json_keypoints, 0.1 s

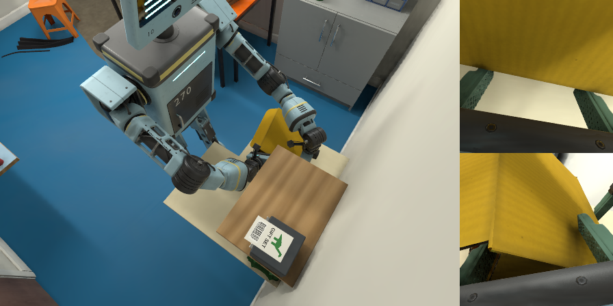R 425 96 870, 5 91 -41, 87 16 47, 94. L 570 162 817, 1 -2 -100, -19 98 -2, 96. Base. Camera 639 -453 1936, -30 35 -89, 80 59 -3
{"right": {"points": [418.6, -13.1, 918.8, 375.1, 87.2, 843.5, 474.0, 105.5, 896.7]}, "left": {"points": [569.0, 163.9, 937.2, 559.2, 218.4, 816.0, 581.3, 104.9, 818.4]}, "base": [0.0, 0.0, 0.000]}

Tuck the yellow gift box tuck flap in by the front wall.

{"right": {"points": [420.5, -11.6, 920.7, 370.3, 86.5, 846.6, 473.5, 106.2, 890.2]}, "left": {"points": [568.7, 163.7, 936.8, 558.9, 218.2, 815.6, 581.0, 104.7, 818.0]}, "base": [0.0, -0.1, 0.000]}
